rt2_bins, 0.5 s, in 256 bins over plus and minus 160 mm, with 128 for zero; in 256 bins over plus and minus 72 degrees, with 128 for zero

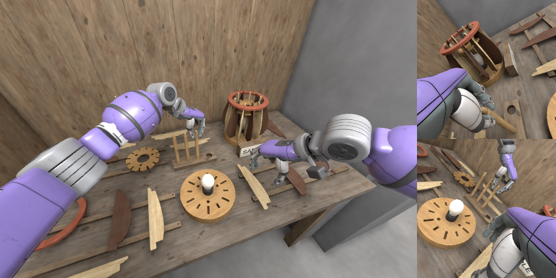R 434 -186 180, 2 2 -100, 78 62 2, 62, tips 15 8 124, 24 86 126, 6 85 125, -10 40 66. L 651 23 163, 0 0 -100, -60 80 0, 9, tips 15 -34 125, 24 -57 126, 6 -58 126, -10 -40 66. Base. Camera 147 -4 559, 77 -4 -64, -5 -100 0

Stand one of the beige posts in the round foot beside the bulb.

0 128 128 128 128 128 128 90 128 128 128 128 128 128 128 128 128 128 128 128 128 128 139 128 128 128 255 129 122 126 127 132 127 128 132 127 128 129 124 128 128 128
